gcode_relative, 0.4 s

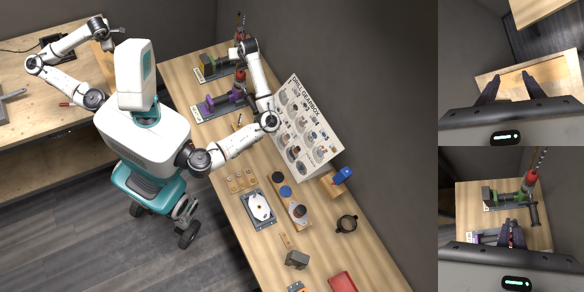R 608 -81 269, 36 32 -88, 66 -75 -1, 7. L 372 461 249, 36 25 -90, -63 -64 -43, 62. Base. Camera -346 -517 1506, 39 20 -90, 53 -85 4

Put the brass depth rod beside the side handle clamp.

T1 G91 G1 X0.1 Y0.4 Z-4.6 A0.1 B-0.1 C0.0 S31.9
